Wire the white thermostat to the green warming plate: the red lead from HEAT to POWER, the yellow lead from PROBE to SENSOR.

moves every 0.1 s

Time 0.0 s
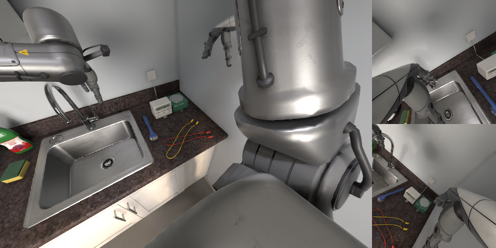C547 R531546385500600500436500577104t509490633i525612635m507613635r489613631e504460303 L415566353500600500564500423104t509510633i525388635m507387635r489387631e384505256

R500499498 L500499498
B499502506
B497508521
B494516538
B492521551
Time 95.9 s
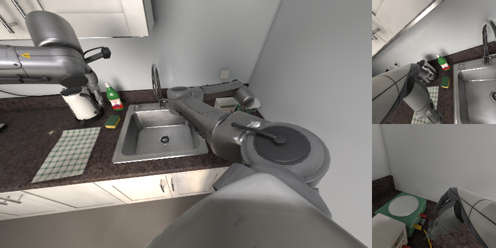C547 R600630408501590544599493511007t517535622i519567624m507547580r489544571e495575353 L415568353500600500564500423104t509510633i525388635m506387635r489387631e383506256

R497492487t499494500i499505500
R495487477t499491500i499508500
R494484470t499489500i499510500
R494484468t498489500i498511500
R494484468t498489503i499511503
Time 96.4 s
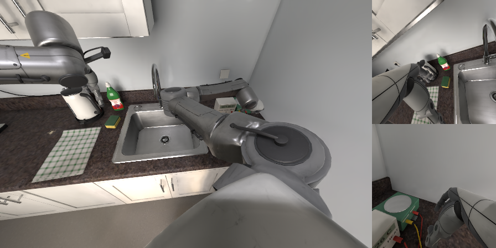C547 R597623395501589545599493511027t515521623i516581624m507547580r489544571e489574350 L415568353500600500564500423104t509510633i525388635m506387635r489387631e383506256

R495484469t498489506i500508506
R495486473t497486510i500507509e491492496
R496489479t498492507i500507508
R498494488i500505504
Rt500499500
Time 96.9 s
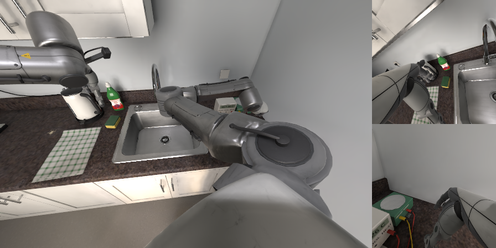C547 R595618385501589545599493511046t512508633i516593634m507547580r489544571e485572348 L415568353500600500564500423104t509510633i525388635m506387635r489387631e383506256

Rt500499500
Rt500501500
R500498498t500501500
hold
hold
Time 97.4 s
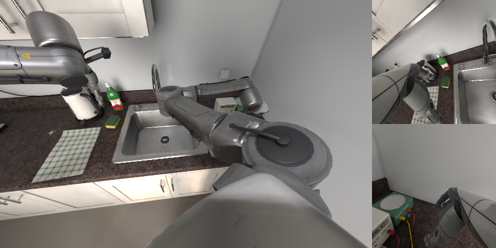C547 R595618385501590544599493511046t512508633i516593634m507547580r489544571e485571348 L415568353500600500564500423104t509510633i525388635m506387635r489387631e383506256

hold
hold
hold
hold
hold
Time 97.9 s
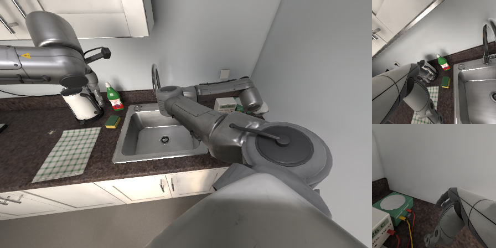C547 R595618385501590544599493511046t512508633i516593634m507547580r489544571e485571348 L415568353500600500564500423104t509510633i525388635m506387635r489387631e383506256

hold
hold
hold
hold
hold
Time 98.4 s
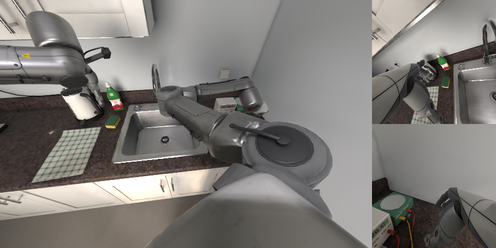C547 R595618385501590544599493511046t512508633i516593634m507547580r489544571e485571348 L415568353500600500564500423104t509510633i525388635m506387635r489387631e383506256

done
